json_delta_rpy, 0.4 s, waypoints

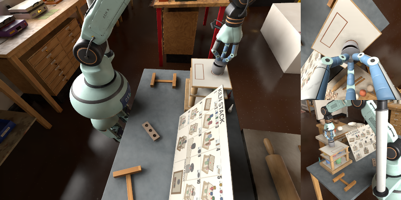R 562 85 276, 0 0 -100, 98 18 0, 10, tips 0 -13 146, 11 6 146, -12 7 146. Base. Camera 387 -547 705, -18 62 -76, 98 18 -9

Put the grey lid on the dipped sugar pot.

{"arm": {"position": {"x": -3.3, "y": 2.6, "z": -1.4}, "rotation": {"roll": 0.5, "pitch": -1.0, "yaw": 0.0}, "grip": 0.00, "thumb": {"thumb_x": 0.0, "thumb_y": 8.1, "thumb_z": -4.2}, "index": {"index_x": -11.4, "index_y": -6.7, "index_z": -6.5}, "middle": {"middle_x": 11.9, "middle_y": -5.3, "middle_z": -6.0}}, "base": {"forward": 0.0, "left": 0.1, "turn_left": 0.0}}
